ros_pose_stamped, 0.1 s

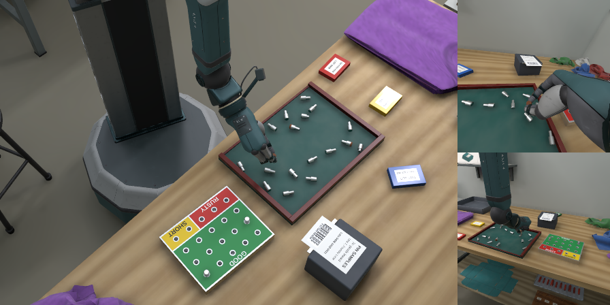R 583 185 78, 21 45 -87, 96 -24 11, 1, tips 14 35 124, 16 58 125, 7 44 66. Camera 1164 -145 1133, -50 19 -84, 38 93 -1
pose: {position: {x: 0.5832, y: 0.1851, z: 0.0782}, orientation: {x: -0.753, y: -0.605, z: -0.231, w: 0.114}}
gripper: {position: 0.0008}
thumb: {thumb_x: 0.0145, thumb_y: 0.0355, thumb_z: 0.1241}
index: {index_x: 0.0160, index_y: 0.0583, index_z: 0.1255}
middle: {middle_x: 0.0068, middle_y: 0.0442, middle_z: 0.0660}

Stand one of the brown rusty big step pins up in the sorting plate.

pose: {position: {x: 0.6045, y: 0.1264, z: 0.0754}, orientation: {x: -0.813, y: -0.501, z: -0.259, w: 0.146}}
gripper: {position: 0.0000}
thumb: {thumb_x: 0.0154, thumb_y: 0.0408, thumb_z: 0.1230}
index: {index_x: 0.0169, index_y: 0.0542, index_z: 0.1243}
middle: {middle_x: 0.0067, middle_y: 0.0442, middle_z: 0.0658}
